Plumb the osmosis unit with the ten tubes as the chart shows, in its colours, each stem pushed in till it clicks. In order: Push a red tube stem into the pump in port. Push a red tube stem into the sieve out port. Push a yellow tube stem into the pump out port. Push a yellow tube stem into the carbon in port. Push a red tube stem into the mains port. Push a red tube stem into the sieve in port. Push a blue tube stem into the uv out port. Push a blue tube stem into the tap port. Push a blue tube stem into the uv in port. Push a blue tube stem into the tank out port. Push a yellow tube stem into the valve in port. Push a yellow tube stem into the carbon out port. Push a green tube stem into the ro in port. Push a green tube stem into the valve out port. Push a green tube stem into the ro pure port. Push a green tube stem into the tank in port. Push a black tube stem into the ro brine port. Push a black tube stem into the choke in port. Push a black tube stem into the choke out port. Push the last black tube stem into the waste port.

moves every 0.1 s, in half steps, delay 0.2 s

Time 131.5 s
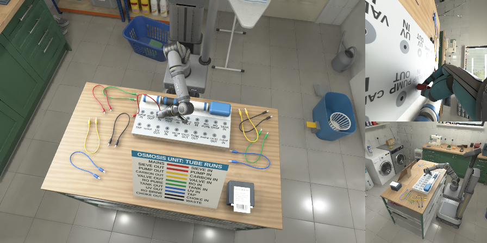C563 R475782410478579557406499466000t506534603i513550606m506538553e493720467

hold
R502502494t508526487
hold
hold
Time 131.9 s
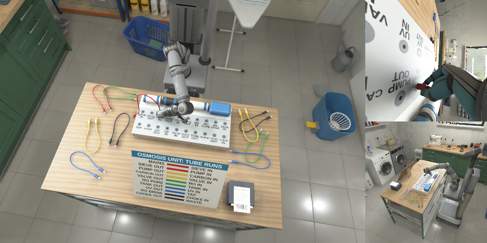C563 R475781410479579557406500466000t508534603i513549606m506538553e493720467

Ri506471484
Rt507516493i504481491m500500502
Rt506497500i501498498m500500504
Rt505486501i500510499m500499505
Rt506485501i500511500
Rt504487501i500511500
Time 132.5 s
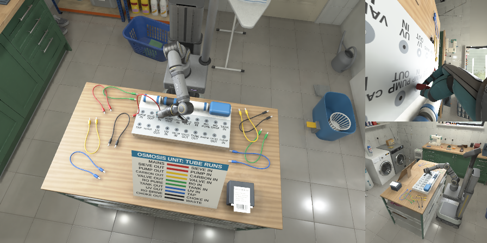C563 R475781409479579557406500465001t509530603i513551605m506538556e493720467

Rt501495500i500504500m499500505
hold
R498500499t499501500i500498500
Rm500500501
